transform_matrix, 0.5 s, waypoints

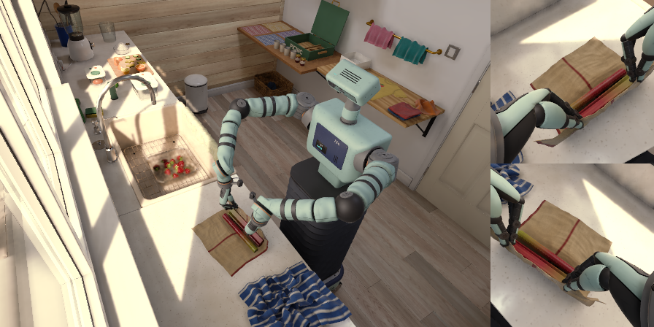R 487 -63 1003, -62 19 -76, 78 9 -61, 0, tips 11 39 105, 19 42 105, 4 47 104. L 473 71 1004, -56 -33 -76, -78 -9 62, 0, tips 14 -35 106, 19 -42 105, 4 -40 106. Base. Camera 966 700 2063, -41 -62 -67, -86 51 6
right matrix: 0.043 0.785 -0.619 0.487 0.978 0.094 0.187 -0.063 0.205 -0.613 -0.763 1.003; gripper: 0.000; thumb: 0.011 0.039 0.105; index: 0.019 0.042 0.105; middle: 0.004 0.047 0.104
left matrix: 0.270 -0.783 -0.561 0.473 -0.941 -0.091 -0.327 0.071 0.205 0.616 -0.761 1.004; gripper: 0.000; thumb: 0.014 -0.035 0.106; index: 0.019 -0.042 0.105; middle: 0.004 -0.040 0.106
base: 0.000 0.000 0.000

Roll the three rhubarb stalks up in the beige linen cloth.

right matrix: 0.045 0.778 -0.626 0.494 0.978 0.094 0.187 -0.063 0.205 -0.621 -0.757 1.006; thumb: 0.015 0.061 0.095; index: 0.016 0.027 0.099; middle: 0.004 0.043 0.102
left matrix: 0.272 -0.788 -0.553 0.479 -0.940 -0.095 -0.327 0.073 0.204 0.609 -0.767 1.007; thumb: 0.016 -0.062 0.095; index: 0.016 -0.026 0.098; middle: 0.004 -0.031 0.102
